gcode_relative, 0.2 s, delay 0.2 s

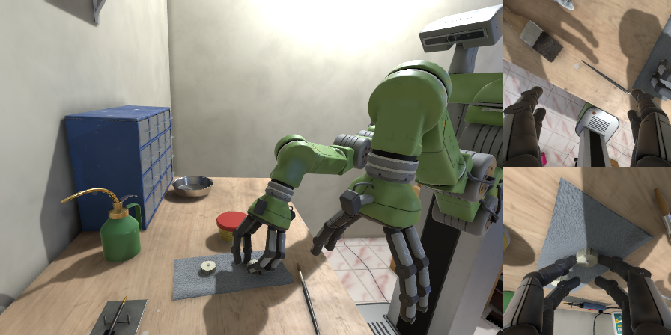R 671 275 25, 38 30 -87, -63 78 0, 28, tips 18 -22 147, 18 23 147, -18 19 146, -18 -18 146. L 524 434 127, 8 4 -100, 46 -89 0, 126, tips 18 74 147, 18 -74 147, -18 -74 147, -18 74 147. Camera 739 729 376, -12 -95 -29, -99 11 5

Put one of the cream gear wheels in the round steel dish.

T1 G91 G1 X-0.2 Y0.2 Z9.7 A0.0 B0.0 C0.0 S12.4
T1 M100 (index) 0.0 -0.9 0.0
